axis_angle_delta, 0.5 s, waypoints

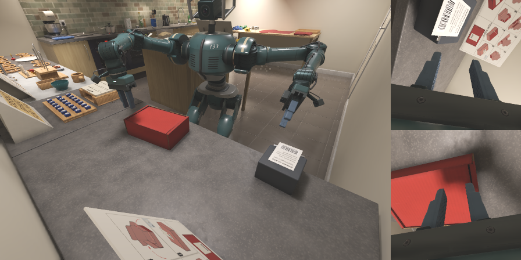R 606 -98 148, 1 14 -99, 0 -99 -14, 30. L 431 486 149, 87 -8 -48, 49 13 86, 44. Base. Camera 1038 473 480, -71 -41 -58, -49 87 -1

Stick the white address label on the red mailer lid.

right position: 0.0 0.0 0.0
left position: -0.3 5.1 -0.9; rotation: 0.64 -0.35 -0.68 13.5
